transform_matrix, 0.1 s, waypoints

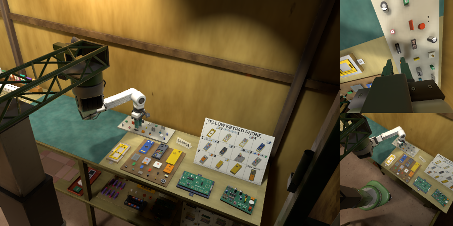R 792 12 924, 0 2 -100, 100 -8 0, 24. Base. Camera -507 -770 2084, 76 32 -57, 43 -90 7
matrix: 0.076 0.997 0.001 0.792 0.997 -0.076 0.024 0.012 0.024 -0.001 -1.000 0.924; gripper: 0.024
base: 0.000 0.000 0.000

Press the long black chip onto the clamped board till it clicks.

matrix: -0.020 1.000 0.001 0.803 1.000 0.020 0.004 0.033 0.004 0.001 -1.000 0.900
